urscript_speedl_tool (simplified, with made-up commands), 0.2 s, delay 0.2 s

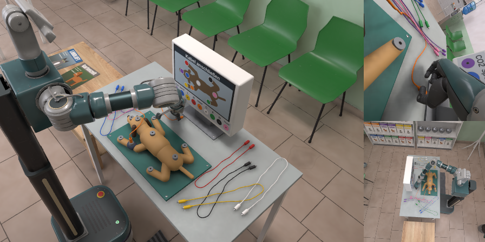R -24 1190 1125, 26 96 12, -44 1 90, 12, tips 18 28 106, 18 67 107, 7 43 74, -10 40 66, -22 39 60. Base. Camera 1209, 0 74 67, 100 0 0

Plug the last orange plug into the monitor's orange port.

speedl(in_tool([0.004, -0.001, -0.008, 0.14, 0.21, 0.67]), a=5)
rq_move(222)
set_thumb([0.000, 0.000, 0.000])
set_index([0.000, 0.000, 0.000])
set_middle([0.000, 0.000, 0.000])
set_ring([0.000, 0.000, 0.000])
set_little([0.000, 0.000, 0.000])
set_base([0.000, 0.000, 0.00])
